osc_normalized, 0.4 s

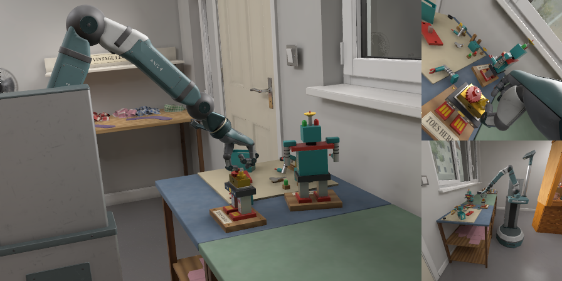R 99 -523 155, -3 -1 -100, 9 -100 1, 11, tips 17 28 107, 18 65 108, 6 43 73. Base. Camera -1180 -80 557, 94 -26 -22, -29 -96 -8

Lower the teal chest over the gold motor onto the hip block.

[0.000, 0.002, 0.098, 0.000, 0.000, 0.000, 0.79, 0.000, 0.000, 0.000, 0.000, 0.000, 0.000, 0.000, 0.002, 0.006, 0.000, 0.000, 0.000]
